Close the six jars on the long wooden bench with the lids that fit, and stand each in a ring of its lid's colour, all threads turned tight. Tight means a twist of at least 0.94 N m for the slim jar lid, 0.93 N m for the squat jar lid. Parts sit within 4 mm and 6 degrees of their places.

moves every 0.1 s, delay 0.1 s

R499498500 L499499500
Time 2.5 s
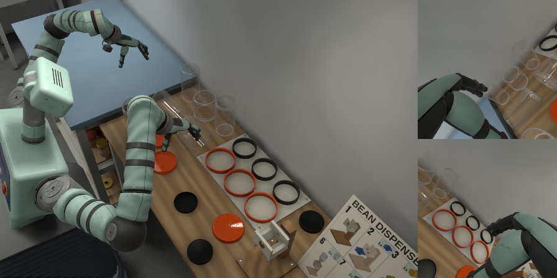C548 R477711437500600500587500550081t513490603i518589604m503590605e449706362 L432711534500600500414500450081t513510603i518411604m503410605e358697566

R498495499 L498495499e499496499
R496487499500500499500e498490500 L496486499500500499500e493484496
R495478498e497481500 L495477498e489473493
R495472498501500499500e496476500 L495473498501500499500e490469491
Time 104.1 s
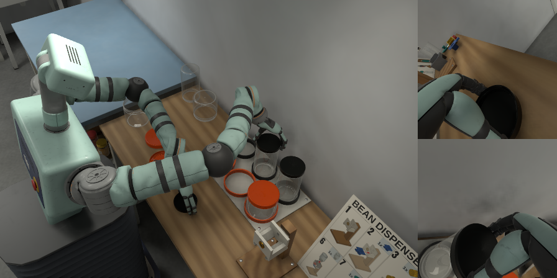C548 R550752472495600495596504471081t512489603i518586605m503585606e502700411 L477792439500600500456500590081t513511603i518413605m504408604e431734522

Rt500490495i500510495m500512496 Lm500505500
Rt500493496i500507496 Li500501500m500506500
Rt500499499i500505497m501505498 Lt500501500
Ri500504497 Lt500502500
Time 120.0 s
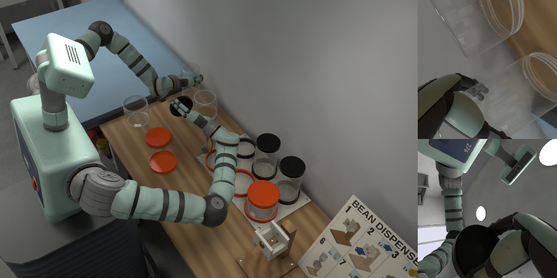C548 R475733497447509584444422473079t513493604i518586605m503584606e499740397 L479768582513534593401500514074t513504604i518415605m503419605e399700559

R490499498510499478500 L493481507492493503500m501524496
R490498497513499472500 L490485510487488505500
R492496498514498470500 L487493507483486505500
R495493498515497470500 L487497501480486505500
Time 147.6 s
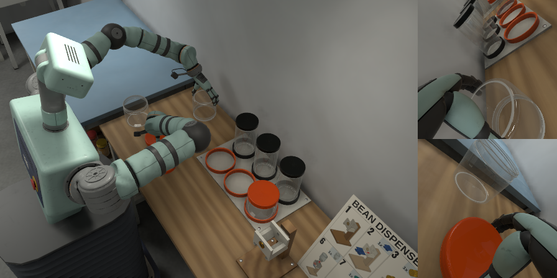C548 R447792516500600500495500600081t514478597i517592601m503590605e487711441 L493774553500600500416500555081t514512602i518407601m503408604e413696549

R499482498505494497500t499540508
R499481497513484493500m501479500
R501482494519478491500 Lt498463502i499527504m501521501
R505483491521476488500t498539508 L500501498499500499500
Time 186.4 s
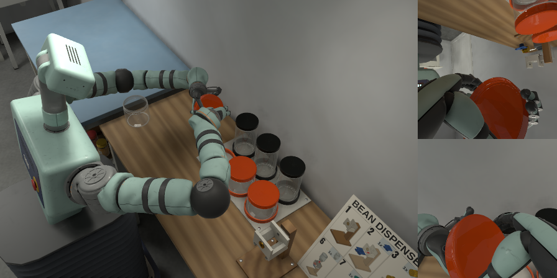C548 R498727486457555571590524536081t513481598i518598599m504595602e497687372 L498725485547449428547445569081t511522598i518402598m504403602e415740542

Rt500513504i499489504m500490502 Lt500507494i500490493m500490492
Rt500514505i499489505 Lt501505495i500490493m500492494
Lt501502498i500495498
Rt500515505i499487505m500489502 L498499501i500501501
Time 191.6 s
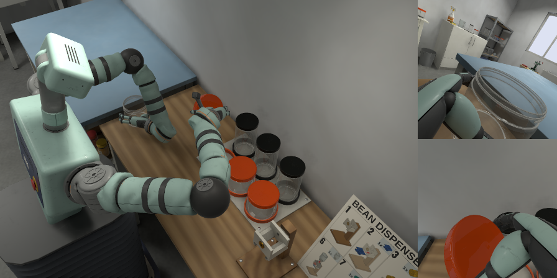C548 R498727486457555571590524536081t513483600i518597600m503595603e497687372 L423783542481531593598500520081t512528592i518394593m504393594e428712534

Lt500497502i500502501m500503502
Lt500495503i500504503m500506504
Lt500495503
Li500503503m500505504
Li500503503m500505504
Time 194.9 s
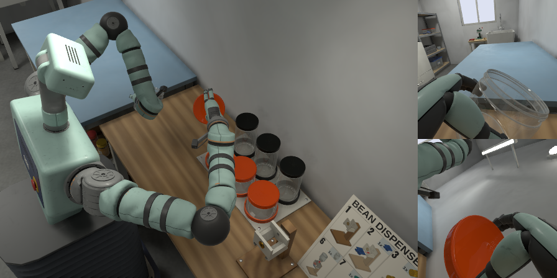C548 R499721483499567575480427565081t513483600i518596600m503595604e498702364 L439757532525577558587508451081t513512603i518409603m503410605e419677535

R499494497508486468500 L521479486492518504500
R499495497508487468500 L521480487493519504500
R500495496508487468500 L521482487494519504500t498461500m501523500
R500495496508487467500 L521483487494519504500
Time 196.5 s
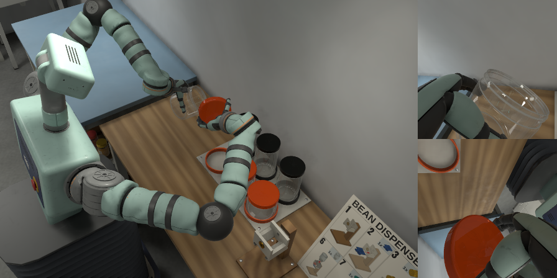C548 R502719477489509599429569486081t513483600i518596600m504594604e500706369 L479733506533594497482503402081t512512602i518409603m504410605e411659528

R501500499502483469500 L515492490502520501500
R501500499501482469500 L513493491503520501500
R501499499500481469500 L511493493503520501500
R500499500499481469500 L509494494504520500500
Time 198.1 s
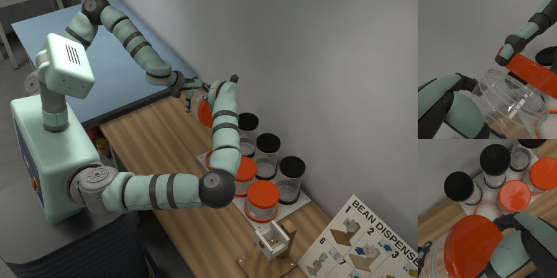C548 R501723480453551572544584470081t513483600i518596600m504594604e501692382 L491728497524597490421513440081t512512602i518409603m504410605e408661533

R497499504501500500500
R495501509502500501500
R493502510502500501500
R493501510502500501500
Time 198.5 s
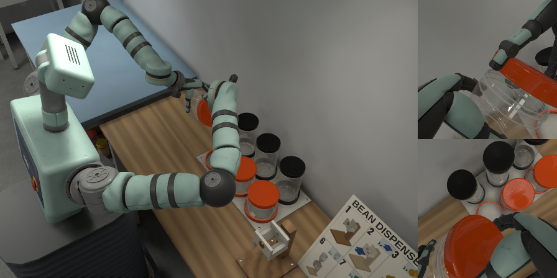C548 R500724482452549573543585471081t513483600i518596600m504594604e502693384 L491728497524597490421513440081t512512602i518409603m504410605e408661533

hold
R497499501
Rt499532505i498467505m500475501 Lt500465502i498537504
hold
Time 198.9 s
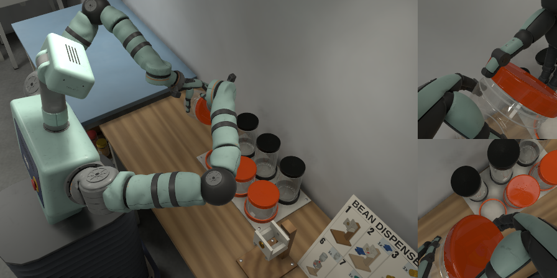C548 R498724484452547574543586472081t513483600i518596600m504594604e502694385 L491728497524597490421513440081t512512602i518409603m504410605e408661533

hold
R499499501501499501500
hold
R498500502
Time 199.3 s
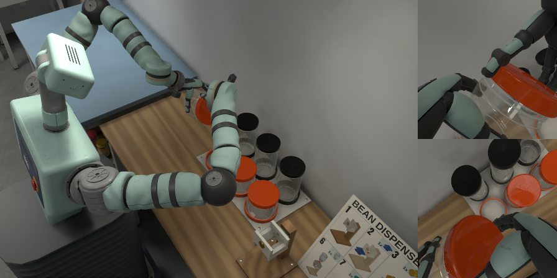C548 R498724484451546574542587473081t513483600i517596600m503594604e502694385 L491728497524597490421513440081t513513602i517410604m503411605e408661533

R496501504 Lt499465502i499536504
R495501505
R495501506
R496501504
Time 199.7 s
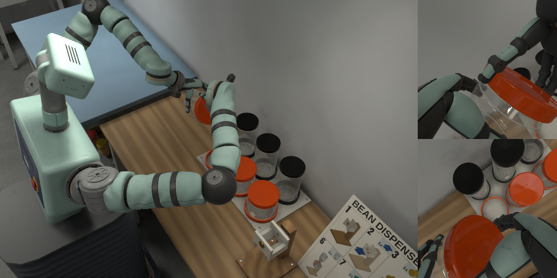C548 R497725486451546574542587474081t513483600i517596600m503594604e502695386 L491728497524597490421513440081t513513602i517410604m503411605e408661533

R497500502
R497499501
hold
hold
hold
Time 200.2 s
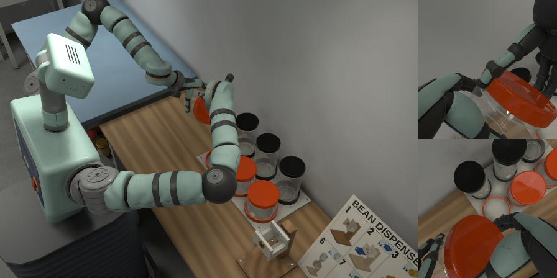C548 R497726487451546574542587474081t513483600i517596600m503594604e502695388 L490728497524597490421513440081t512513602i517410604m503411605e408661533

R498498501494505509500t497532505i500467505m502474502
R498498501488511519500
R499498501482516527500
R499498502478520534500
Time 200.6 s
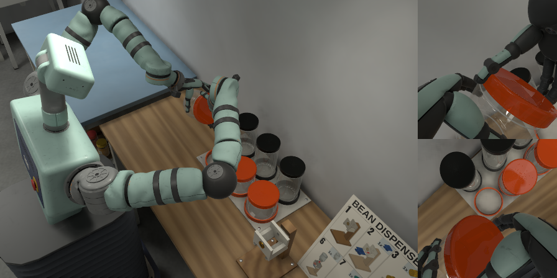C548 R497726487450546574522589459081t511483600i519596600m504594604e503695391 L490728497523597490421513440081t512513602i517410604m503411605e408661533

R498498502476522537500
R498498501476522538500 Lt498465502i500536504m501525501
R498498501476522538500t502532505i497467505
R499498501476522538500
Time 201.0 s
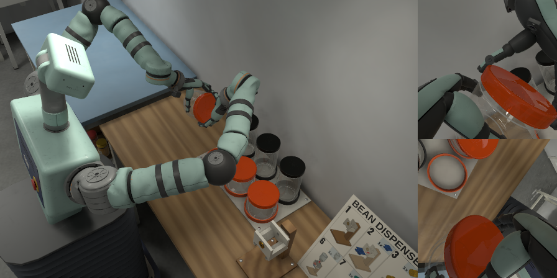C548 R497726488449545574459563434081t510483600i520596600m505595604e503697402 L491728497523597490421513440081t511513602i518410604m504410606e408661533

R499498502476522538500
R499499502476523538500e501521509
R499499501476523538500t502532505
R499499501476522538500 Lt501466502m500527500
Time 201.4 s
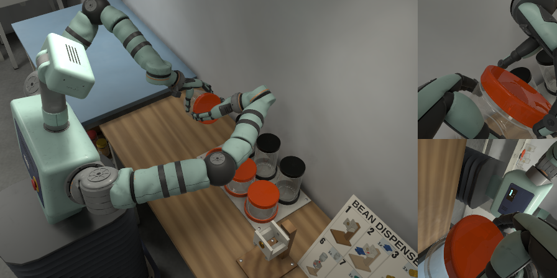C548 R497726488449543575418502443081t512483600i519596600m504594604e503704407 L491728497523597490421513439081t510512602i518410604m504410606e408661533

R499500500476522538500
R499500500476522538500
R499500501476522538500
R499500501477522538500e500512470
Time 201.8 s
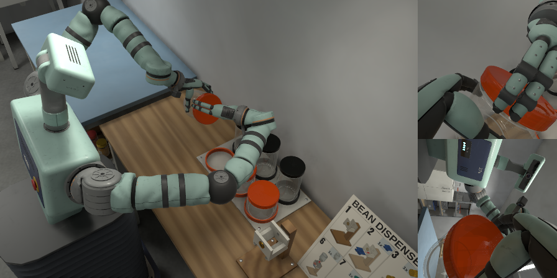C548 R497726488450542576422440482081t514482600i519596600m504594604e504715400 L490728497523597490421513440081t510513602i518410604m504410606e408661533

R499500500478521535500 Lt503466502i498536503
R498500500480519531500
R498500500485514524500
R498500501490509516500
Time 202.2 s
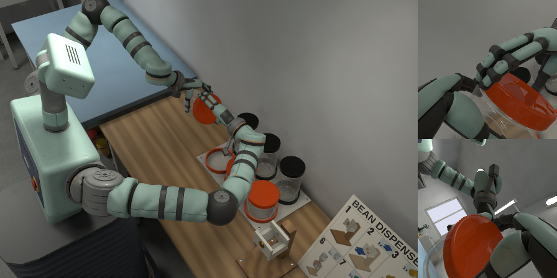C548 R498726488452542577461411524081t514482600i518595600m504594604e504717385 L490728497523597490421513440081t511513602i517411604m503411606e408661533

R498499501495505508500
hold
hold
Lt501474503i500527504m501519500
Lt500491503i500509503m500507501
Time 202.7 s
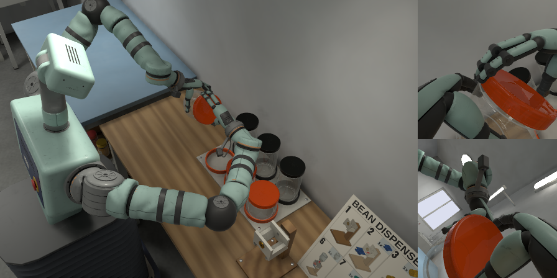C548 R498726488452542577472409532081t514482600i518595600m504594604e503717381 L490728497523597490421513440081t512513602i517411604m503411606e408661533

Lt500501500i499500500m500499500
Li500500499m500499499
Lt501498500i500499499m500497499
Lt501498500i501498498m500497498
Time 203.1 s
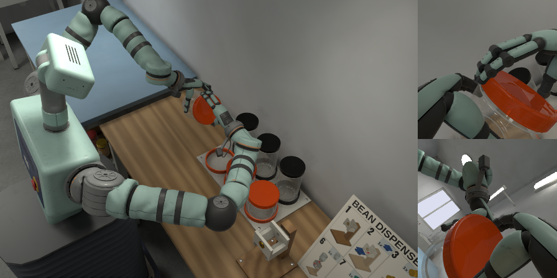C548 R497727488452542577473409532081t515482600i518595600m504594604e503718381 L491728497523597490421513440081t511519600i516408603m503410606e408661533

Rt497533505i498466505 Lt500501498i501496496m500494496
Lt505507495i502487491m500489493
Lt501512491i502483485m500485489
Rt496533505i499466505m501475501 Lt500510492i501487490m501487490
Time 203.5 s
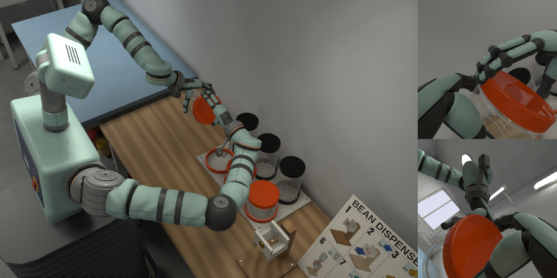C548 R497727488452542577472409532081t515482600i518595600m504594604e503718381 L491728497524597490421513440081t514523597i517400597m503401600e408661533

Lt499505495
Lt500502498i500499500
L498497500t500501499
Rt496533505i499466505 L496491501
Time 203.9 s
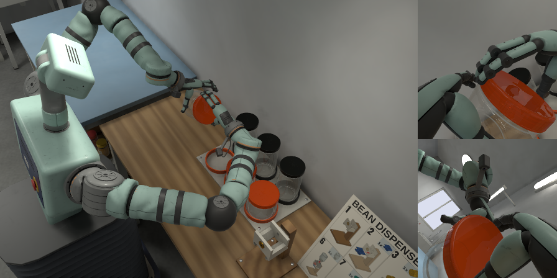C548 R497727488452542577472409532081t514482600i518595600m503594604e503718381 L491728497524597490421513440081t513530590i518390590m504391592e408661533

L494483502
L492472503
L491466503
L492471503
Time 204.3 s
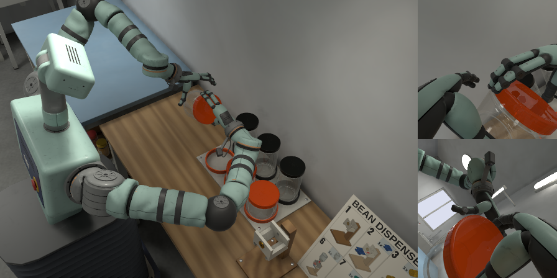C548 R497727488452542577472409532081t513482600i518595600m504594604e503718381 L488719498524597490421513440081t513531590i518391590m504390592e404658533

L494481502
L497491501
L498497500
hold
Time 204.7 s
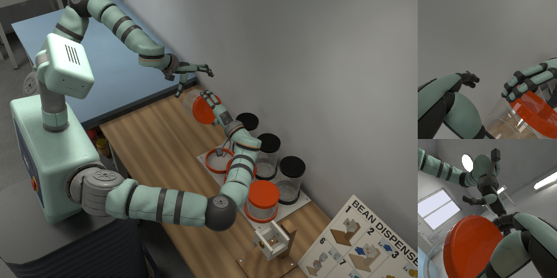C548 R497727488452542577472409532081t513482600i519595600m504594604e503718382 L487713499524597490421513440081t513531590i518391590m504390592e400655533

hold
L498494501497501501500t500498502i500503502m500503502
L497490502493501502500t500497502i500502502m500501501
L496493506485500506500t500490506i499507504m500504502
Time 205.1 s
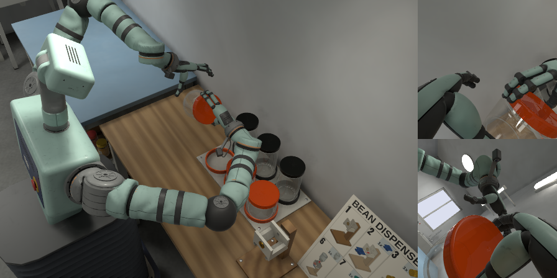C548 R497726488452542577472409532081t513482600i519595600m504594604e503718381 L487711498522597487421510440081t513530591i518392591m504392593e399655534

L494497510477499510500t500498501i500501500m500501500
L492501517473499511500t500494504i500505503m500504502
L488505523471498512500t500503498i500498499m500500501
L485509527470497512500t500499501i500502502m500501501
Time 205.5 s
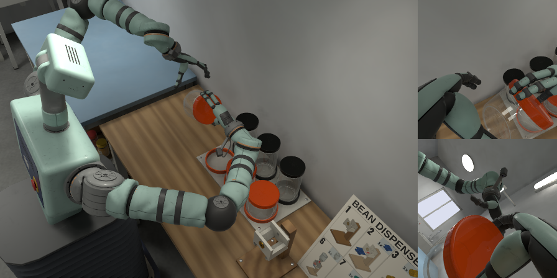C548 R498727488452542577472409532081t513482600i519595600m504594604e503718382 L484711503509588454422477441081t513524595i518396594m504395594e396663544

L483512528470496511500t500504498i500498499m500498500
L484515527470494510500
L486518524470493510500i500498499
L490521518470493511500
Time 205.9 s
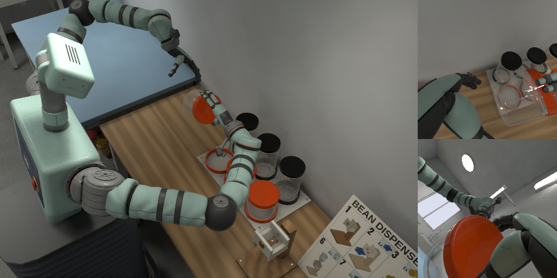C548 R497726489452542577472409532081t513482600i519595600m504594604e503718381 L477716514502560420433441455081t513527593i518395593m504393595e388677556

L494524512470492511500
L498528507471490510500
Rt499533505 L501531502471489509500
L503531498471488509500
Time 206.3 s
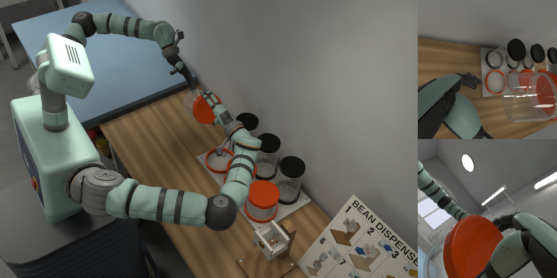C548 R497727489452542577472409532081t513482600i519595600m504594604e503718381 L476727518508519402449416480081t513528593i518394593m504393595e385693563

L505531495472487509500
L505528493472487508500e500536502
L504522493473486508500e497534501
L503513492475485508500
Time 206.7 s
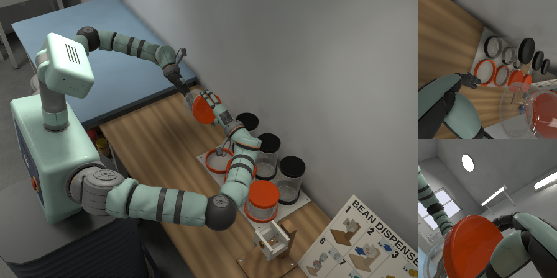C548 R497726489452542577472409532081t513482600i519595600m504594604e503717381 L479739517527478406462408510081t513528593i518394593m504393595e384709565

L502506491477485507500
L502499490484489504500
L503496490492495502500
L502496493
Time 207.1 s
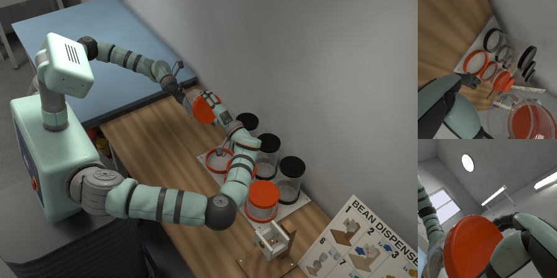C548 R497726489452542577472409532081t513482600i519595600m504594604e503717381 L481741513546456423466411530081t513528593i518394593m504393595e380720566

hold
hold
hold
L502495495500499500500
L505492489
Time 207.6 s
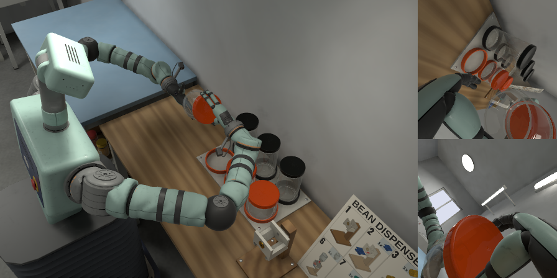C548 R497727489452542577472409532081t513482600i519595600m504594604e503717382 L481740512547455424466411531081t513528593i518394593m504393595e381721566

Rt500533505i498465505m501475501 L508488483501500500500
L511486479501500501500
L509489483
L505492489
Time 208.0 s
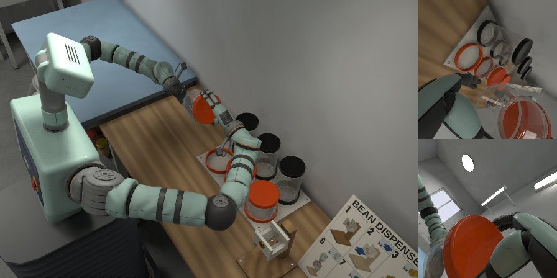C548 R497726489452542577472409532081t514482600i518595600m504594604e503717382 L485736506547456424467411530081t513528593i518394593m504393595e386719565

hold
L499497498
hold
hold
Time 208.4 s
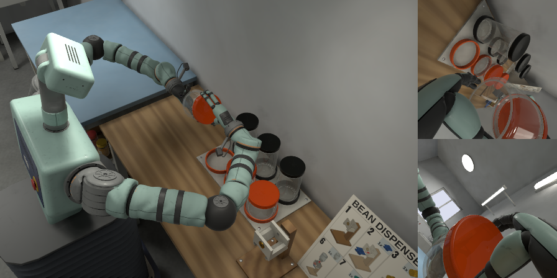C548 R497727489452542577472409532081t514482600i518595600m504594604e503717381 L487734503548456424467411530081t513528593i518394593m504393595e388718564

Lt500497502i500503503m500504503
Lt500495503i500505504m500506504
Li500506504m500506504
Lt500497502i500508505m500506504
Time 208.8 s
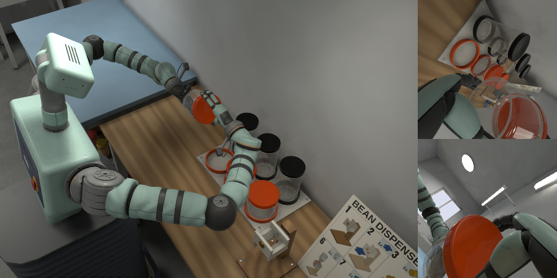C548 R497727489452542577472409532081t514482600i518595600m504594604e503717381 L487734503548456424467411530081t513525595i518397596m504397598e388718564

Lm500506503
Lt500499501i500501500m500506503
Rt497533505 Lt500498502i500499499m500505503
Lt500496502i500499499m500499500
